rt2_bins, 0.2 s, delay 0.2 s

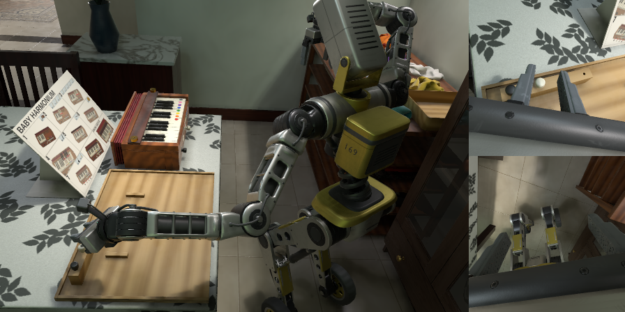R 370 -163 334, 0 0 -100, 0 -100 0, 110. L 122 815 135, 70 43 -57, 53 -85 0, 32. Base. Camera -540 835 824, 65 -46 -60, -54 -84 6

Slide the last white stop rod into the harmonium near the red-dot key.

0 128 128 128 128 128 128 0 128 128 127 128 128 128 180 128 128 128
